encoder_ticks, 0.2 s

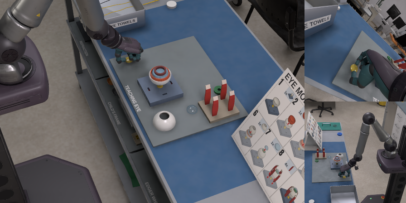R joints 0 42 11 127 24 -27 -19, 474 72 14, 0 0 -100, 100 1 0, 12, tips 17 27 107, 18 64 108, 6 44 71, -10 40 63, -21 39 57. Torso joints 734. Base. Camera 33 -1201 1295, 26 61 -75, 92 -39 -1
2044,2522,2173,3490,2320,1738,1827,12,17,27,107,18,64,108,6,44,71,-10,40,63,-21,39,57,734,0,0,2048

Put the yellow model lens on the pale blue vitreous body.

2055,2450,2160,3502,2326,1802,1812,0,17,32,104,19,56,105,6,43,68,-10,40,61,-21,39,55,734,0,0,2048
